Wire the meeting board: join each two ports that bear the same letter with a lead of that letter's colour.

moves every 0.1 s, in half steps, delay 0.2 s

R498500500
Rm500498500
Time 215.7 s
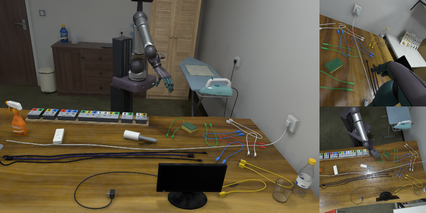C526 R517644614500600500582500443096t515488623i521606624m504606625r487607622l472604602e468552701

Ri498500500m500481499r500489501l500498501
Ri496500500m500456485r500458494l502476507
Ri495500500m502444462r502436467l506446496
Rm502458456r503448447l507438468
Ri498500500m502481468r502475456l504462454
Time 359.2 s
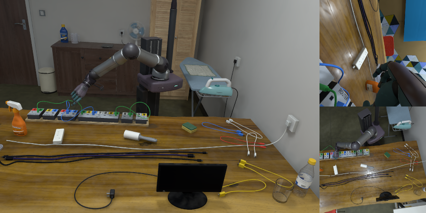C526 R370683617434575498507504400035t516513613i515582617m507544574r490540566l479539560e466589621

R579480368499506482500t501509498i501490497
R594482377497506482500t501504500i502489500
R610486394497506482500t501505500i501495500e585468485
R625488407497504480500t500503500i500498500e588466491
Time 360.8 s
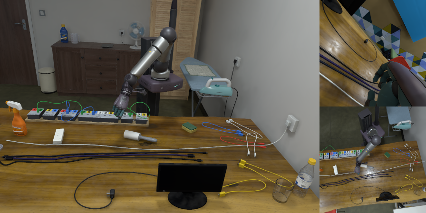C526 R460676561474597498495497400012t517528606i518566608m506544574r490540566l479539560e520563626

R653498476497504482500
R653496476497504482500
R655498478499504482500
R653498480499504482500
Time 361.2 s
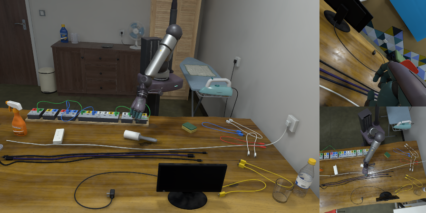C526 R488676556485599497492496400012t518528607i518566608m506544574r490540566l479539560e527560633

R653500480499504484500
R653500480497504484500
R655500484497506482500
R655502486497504482500
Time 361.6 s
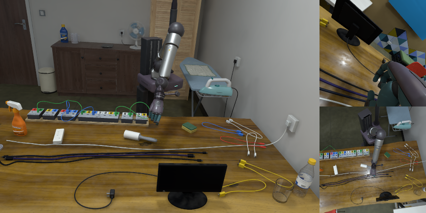C526 R515676552495600497489496401012t518528607i518566608m506544574r490540566l479539560e530558636

R656502488497504480500
R654504488497504482500e542516498
R654506492497506482500e544520496
R654506492497504482500e548524495
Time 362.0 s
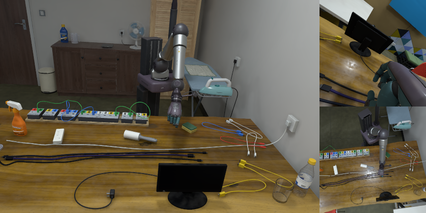C526 R544677549506600495486496401012t518528607i518566608m506544574r490540566l479539560e537560637

R654508496497504482500e558530499
R654508498497504480500e562534501
R654510504497504482500e564538503
R655512508497504482500e566540502
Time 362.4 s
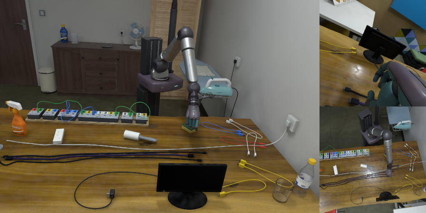C526 R575679548518598493482496402012t518528607i518566608m506544574r490540566l479539560e547564636

R653516512497504482500e568544506
R651520516497506480500e573550510
R650524524497506480500e575554516
R644526532497504482500e573556522
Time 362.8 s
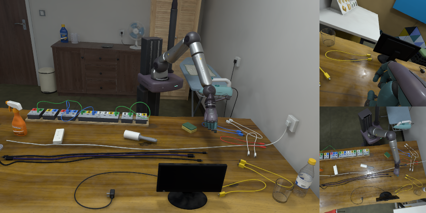C526 R600681549527596491480497402012t518528607i518566608m506544574r490540566l479539560e558572637

R622526536499502486500e565550525
R594522533499502488500e553542523
R553512521e533526516
Re516514507
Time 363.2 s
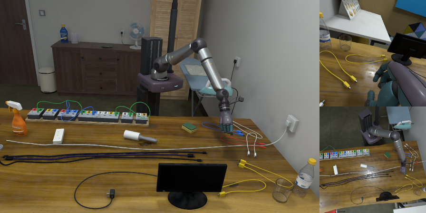C526 R623686555535593490477498403012t518528607i518566608m506544574r490540566l479539560e570580641

R502500502
hold
hold
hold
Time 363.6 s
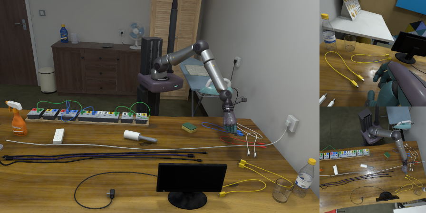C526 R626687556537592490477498403012t518528607i518566608m506544574r490540566l479539560e572582642

hold
R494498500
hold
R494498500
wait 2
B497501500
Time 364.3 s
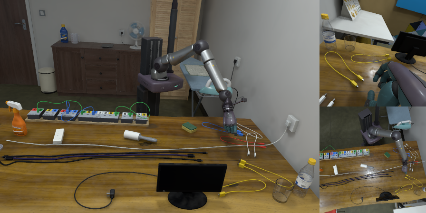C526 R626687556537592490477498403012t518528607i518566608m506544574r490540566l479539560e572582642

B486504500
R496496502 B471507500
B456510501
B446512501
B442513501
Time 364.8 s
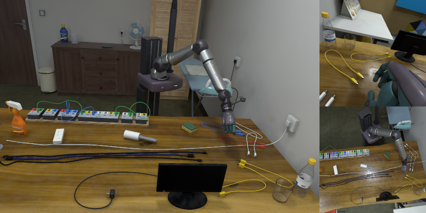C526 R624687563537592490477499403012t518528607i518566608m506544574r490540566l479539560e569581653

B445513501
B452511501
B463508500
B477505500
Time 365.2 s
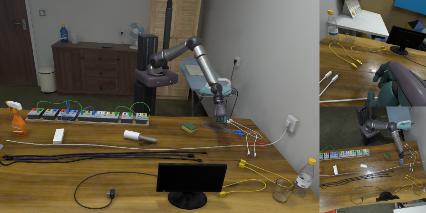C526 R616686587537592490477498403012t518528607i518566608m506544574r490540566l479539560e561582675

hold
hold
hold
hold
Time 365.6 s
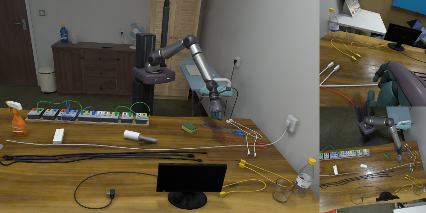C526 R613687595537592490477498403012t518528607i518566608m506544574r490540566l479539560e559582681

hold
hold
hold
hold
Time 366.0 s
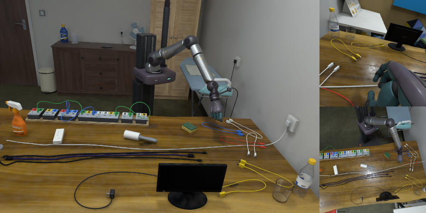C526 R614687595537592490477498403012t518528607i518566608m506544574r490540566l479539560e559582681

R519506513500500498500
R544516530500502494500
R569532554499502490500
R580544574497504488500
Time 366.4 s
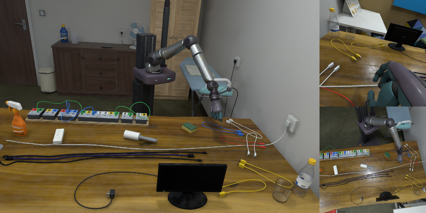C526 R616687596538592490477499403012t518528607i518566608m506544574r490540566l479539560e561583682

R583556590497504488500
R579560596497504488500
R575564596497502490500e558566579
R571566596497502490500
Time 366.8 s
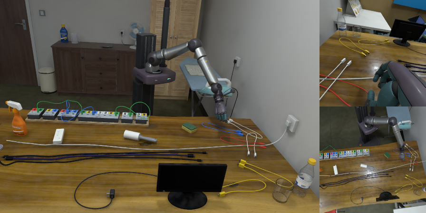C526 R630696608543589488475499403012t518528607i518566608m506544574r490540566l479539560e573593695

R567570591497502490500
R560570579497502490500
R541560556500502492500
R524546533
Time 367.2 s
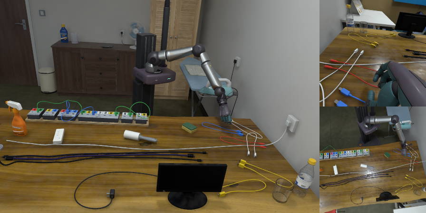C526 R643708625548586486474500404012t518528607i518566608m506544574r490540566l479539560e582605709

R507524514
hold
hold
hold
